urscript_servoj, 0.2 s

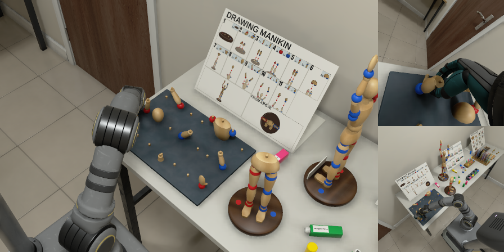R joints -10 30 31 104 -8 14 -14, 444 328 828, 0 0 -100, 60 80 0, 30, tips 13 18 105, 20 60 105, 6 60 105. Torso joints 453. Base. Camera -96 -493 1885, 46 47 -76, 71 -70 -1
servoj([-0.1659, 0.5263, 0.5363, 1.8141, -0.1385, 0.2490, -0.2513])
rq_move(161)
set_thumb([0.013, 0.018, 0.105])
set_index([0.020, 0.060, 0.105])
set_middle([0.006, 0.060, 0.105])
set_torso([0.453])
set_base([0.000, 0.000, 0.0000])

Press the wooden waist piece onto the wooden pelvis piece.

servoj([-0.1531, 0.5130, 0.5486, 1.8138, -0.1322, 0.2637, -0.2562])
rq_move(208)
set_thumb([0.013, 0.028, 0.103])
set_index([0.019, 0.054, 0.104])
set_middle([0.005, 0.055, 0.104])
set_base([0.000, 0.000, 0.0003])
